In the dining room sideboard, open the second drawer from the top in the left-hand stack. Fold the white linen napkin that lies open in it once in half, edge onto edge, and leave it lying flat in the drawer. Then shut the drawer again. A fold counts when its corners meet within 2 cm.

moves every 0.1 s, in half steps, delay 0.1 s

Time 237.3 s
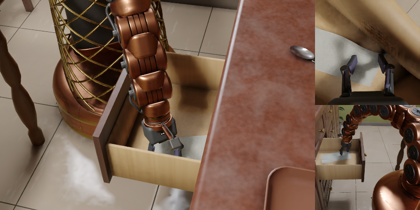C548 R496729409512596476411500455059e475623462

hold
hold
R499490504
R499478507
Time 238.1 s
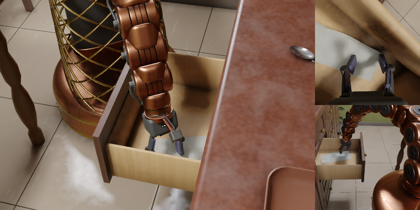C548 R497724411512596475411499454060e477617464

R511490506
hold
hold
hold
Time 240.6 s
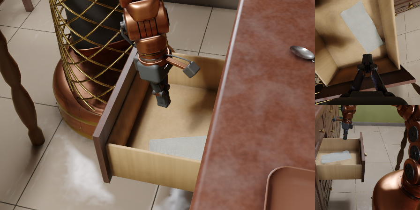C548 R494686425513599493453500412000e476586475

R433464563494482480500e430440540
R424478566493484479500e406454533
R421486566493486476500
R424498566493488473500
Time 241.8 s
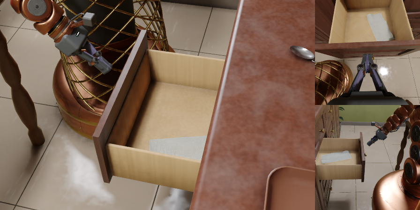C548 R458689455568571482474500403000e400593494

R531520494497500492500
R528506494
hold
hold
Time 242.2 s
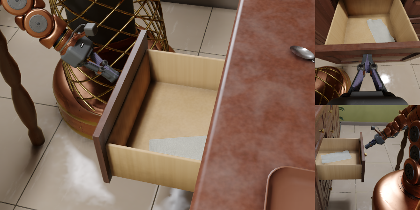C548 R462694453574564480474500403000e398603493

hold
R518500496
R535500490
R558500487
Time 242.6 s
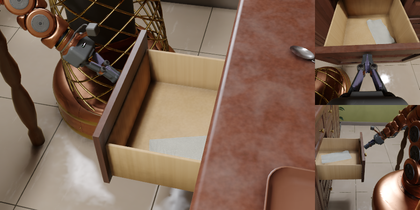C548 R464694453574565480474500403000e399603493

R578500481
R595498475
R603498472
R607498473
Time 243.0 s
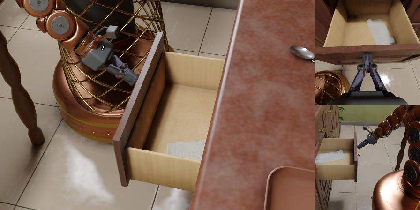C548 R475694450573565480474500403000e409604488

R607498473e593500465
R607498473
R607498471
R606498472
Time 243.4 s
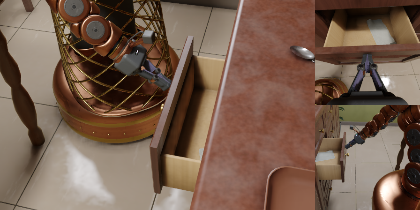C548 R499694443573565480474500403000e428604481

R606498472
R603498475
R597498475
R582498479
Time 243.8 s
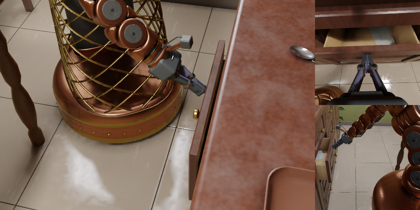C548 R520694438573565480474500403000e449605477

R566498484
R548498488
R532498493
hold
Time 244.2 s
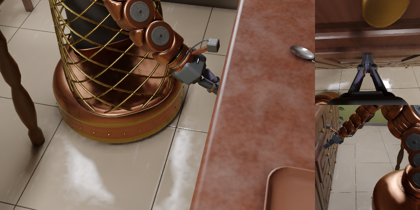C548 R533694434573565480474500403000e462606475

R510498498
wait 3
R507498499
hold
R508500497
R511500497
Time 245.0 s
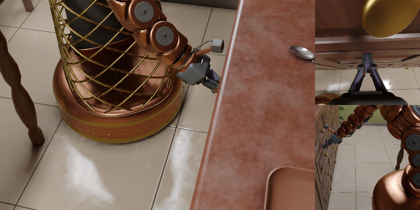C548 R535694434573565480474500403000e464606475

hold
R510500498
R510500498
R511500497
R513500496
R500500500
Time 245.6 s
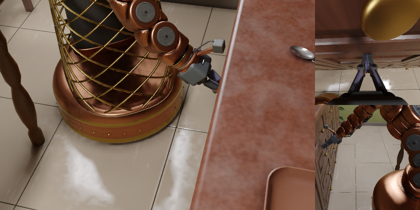C548 R535694434573565480474500403000e465606475

hold
hold
hold
R501500499
hold
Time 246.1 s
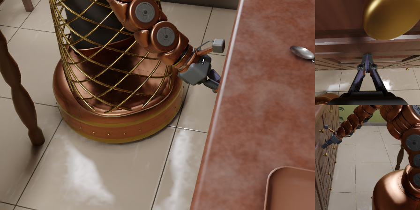C548 R535694434574565480474500403000e464606475

R497498500500500500540
R483494503500500500540
R465490507500500500540
R445484513500500500540
R435480518501500499540
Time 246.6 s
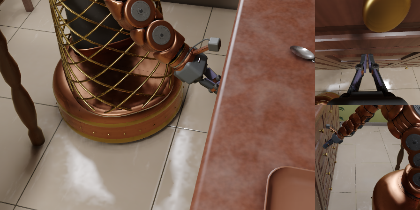C548 R532693435574565480474500403009e460605476

R428480519501500499540
R432484515501500501540
R448486513501498501533
R466490509
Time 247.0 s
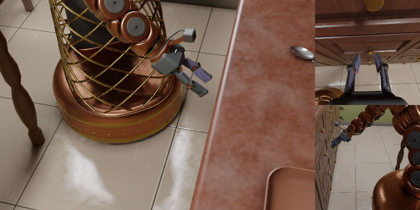C548 R518689438574564479473500404044e445602479

hold
hold
hold
hold
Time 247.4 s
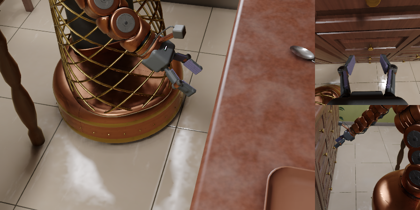C548 R514687440574564480474500403067e441600479

hold
hold
hold
hold
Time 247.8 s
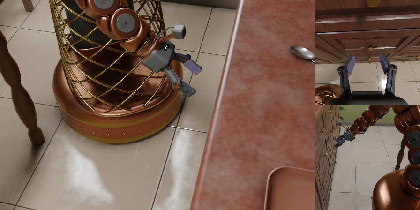C548 R514687440574564481474500403068e441600479

hold
hold
hold
hold
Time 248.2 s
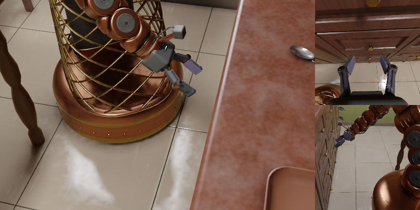C548 R514687440574564481474500403068e441600479

done
